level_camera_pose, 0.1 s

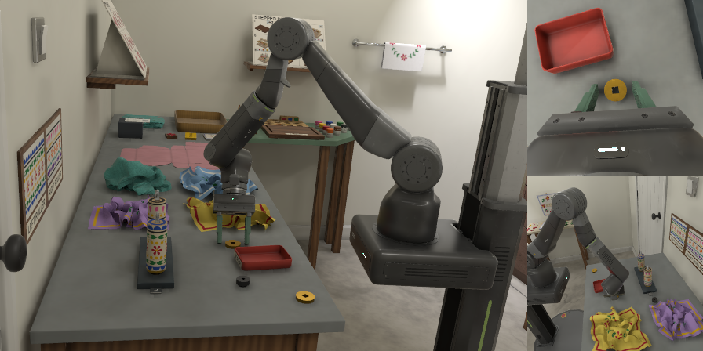R -34 575 1323, 6 84 -54, -99 0 -12, 62. Base. Camera 592, 2 28 96, 100 -8 0
R491644581506584446401500488062 B500500500

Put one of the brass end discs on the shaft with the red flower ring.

R491644581506584446401500488033
